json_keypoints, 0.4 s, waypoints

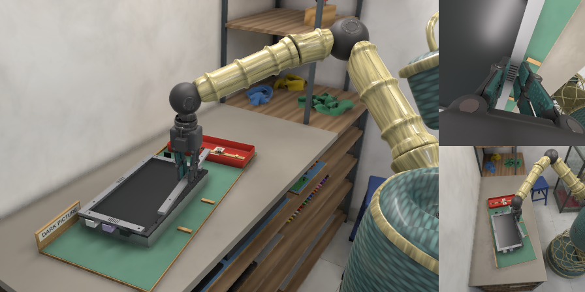R 721 -83 112, 0 0 -100, -95 -32 0, 19. Camera 29 712 741, 52 -72 -46, -80 -59 1
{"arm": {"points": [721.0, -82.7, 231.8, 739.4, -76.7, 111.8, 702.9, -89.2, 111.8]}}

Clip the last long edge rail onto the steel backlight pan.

{"arm": {"points": [712.0, -35.8, 214.2, 721.9, -32.4, 94.2, 702.4, -36.8, 94.2]}}
